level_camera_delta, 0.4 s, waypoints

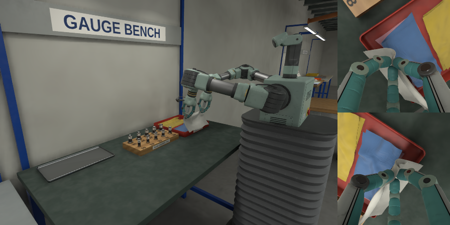R 252 381 1462, -19 97 17, 72 26 -64, 5, tips 0 -8 146, 9 7 147, -10 7 147. L 119 379 1310, -19 96 19, -72 -27 64, 4, tips 0 7 146, 10 -7 147, -9 -7 147. Base. Camera 1372, 0 26 97, 100 0 0

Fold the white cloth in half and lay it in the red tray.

R475500523505500505495t500505497i500497499m501498499 L475501522504500505496t500495497i499502500m501502500 B500500500
